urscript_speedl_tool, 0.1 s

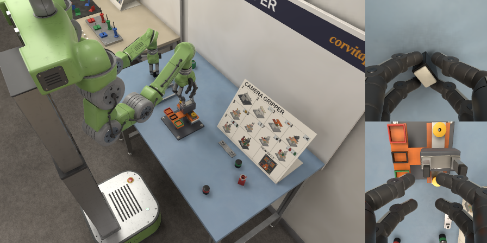R 1 953 965, 0 100 -1, 83 0 55, 24, tips 19 -20 146, 18 20 146, -18 19 147, -18 -20 146. L -188 1140 1367, 0 100 0, -6 0 100, 9, tips 18 13 146, 18 -12 147, -18 -14 146, -18 12 147. Base. Camera 1174, -1 77 64, 100 1 0

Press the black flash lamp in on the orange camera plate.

speedl(in_tool([0.000, 0.000, 0.000, 0.00, 0.00, 0.00]), a=5) # right
rq_move(206) # right
set_thumb([0.000, 0.000, 0.000]) # right
set_index([0.000, 0.000, 0.000]) # right
set_middle([0.000, 0.000, 0.000]) # right
set_ring([0.000, 0.000, 0.000]) # right
speedl(in_tool([0.000, 0.000, 0.000, 0.00, 0.00, 0.00]), a=5) # left
rq_move(250) # left
set_thumb([0.000, -0.013, 0.005]) # left
set_index([0.000, -0.017, 0.001]) # left
set_middle([0.000, 0.016, 0.000]) # left
set_ring([0.000, 0.018, 0.001]) # left
set_base([0.000, 0.000, 0.00])
